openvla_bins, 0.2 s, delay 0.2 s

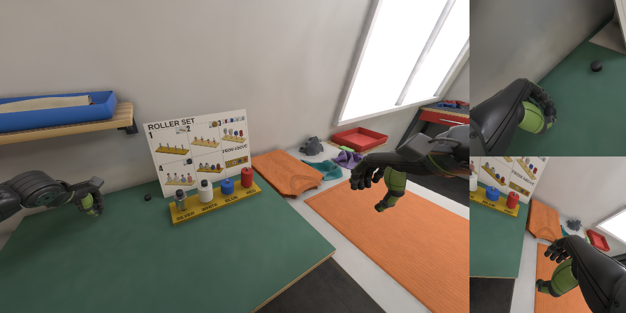R 300 86 366, 0 86 52, -8 -51 85, 49, tips 14 15 124, 21 79 125, 4 79 125, -13 80 122, -28 81 110. L -469 183 556, 0 85 53, 34 50 -80, 15, tips 16 -31 124, 22 -61 125, 4 -62 126, -13 -55 122, -28 -56 109. Base. Head 0 32. Camera 496, 0 -85 -52

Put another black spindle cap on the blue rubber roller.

128 128 128 128 128 128 132 128 128 128 128 128 128 128 128 128 128 128 128 128 128 128 164 119 120 127 139 135 1 128 128 128 128 128 128 128 128 128 128 128 128 128 128 128 128 128 128 128 128
